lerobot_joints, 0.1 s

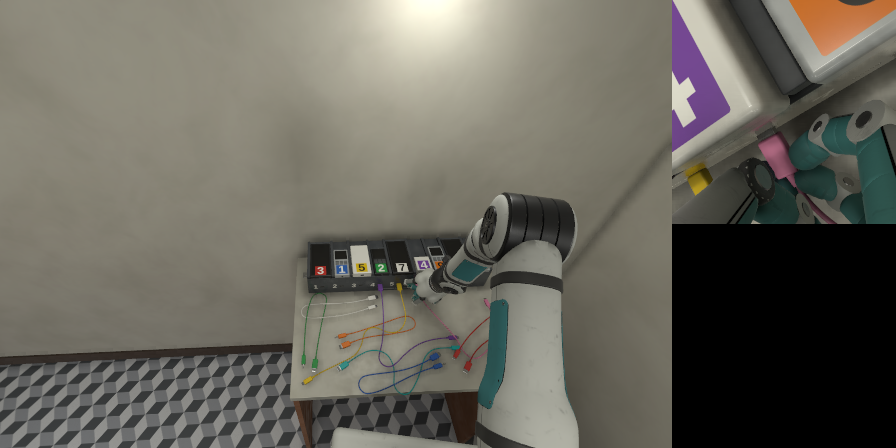R joints 7 54 103 -78 -14 -116, 669 -15 33, 45 19 -87, -87 -12 -47, 23, tips 0 28 100, 15 -2 133, 9 12 132, -9 13 132, -14 -3 133. Torso joints 790. Base. Camera 24 196 922, 72 8 -69, 11 -99 0
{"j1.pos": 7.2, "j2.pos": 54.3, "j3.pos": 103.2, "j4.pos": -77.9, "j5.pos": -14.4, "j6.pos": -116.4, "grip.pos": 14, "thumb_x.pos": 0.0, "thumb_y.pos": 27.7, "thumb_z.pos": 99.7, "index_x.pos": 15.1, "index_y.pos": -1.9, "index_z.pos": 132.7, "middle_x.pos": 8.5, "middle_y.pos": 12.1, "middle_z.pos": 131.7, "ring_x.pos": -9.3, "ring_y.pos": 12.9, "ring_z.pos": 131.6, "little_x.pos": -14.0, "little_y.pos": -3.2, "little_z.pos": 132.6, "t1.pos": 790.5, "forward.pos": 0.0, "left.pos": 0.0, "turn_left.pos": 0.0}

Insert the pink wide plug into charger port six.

{"j1.pos": 7.1, "j2.pos": 54.6, "j3.pos": 102.3, "j4.pos": -74.2, "j5.pos": -14.9, "j6.pos": -120.0, "grip.pos": 5, "thumb_x.pos": 0.0, "thumb_y.pos": 27.8, "thumb_z.pos": 99.3, "index_x.pos": 9.3, "index_y.pos": -1.6, "index_z.pos": 129.2, "middle_x.pos": 5.0, "middle_y.pos": 7.3, "middle_z.pos": 127.8, "ring_x.pos": -6.1, "ring_y.pos": 8.8, "ring_z.pos": 128.7, "little_x.pos": -8.4, "little_y.pos": -2.8, "little_z.pos": 128.8, "t1.pos": 790.6, "forward.pos": 0.2, "left.pos": 0.0, "turn_left.pos": 0.0}
